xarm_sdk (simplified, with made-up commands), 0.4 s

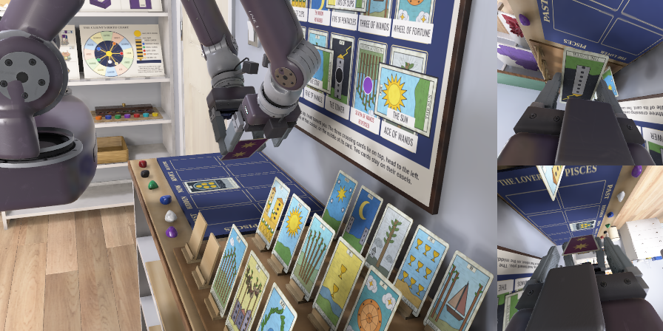R 445 -18 193, -5 67 -74, -100 -6 1, 87. L 441 34 167, 3 -61 -79, 100 8 -2, 70. Base. Camera 109 -901 481, 33 88 -34, 94 -34 2
right.set_servo_cartesian([444.7, -17.9, 193.2, 179.5, 41.9, -86.6])
right.set_gripper_position(785)
left.set_servo_cartesian([440.8, 33.5, 166.9, -178.4, 37.4, 95.6])
left.set_gripper_position(630)
base.move(0.0, 0.0, 0.0)

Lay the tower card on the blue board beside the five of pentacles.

right.set_servo_cartesian([428.3, -78.1, 214.1, 191.7, 34.0, -71.3])
right.set_gripper_position(685)
left.set_servo_cartesian([461.9, 80.2, 172.3, -190.6, 30.0, 78.7])
left.set_gripper_position(613)
base.move(0.2, 0.0, 0.0)
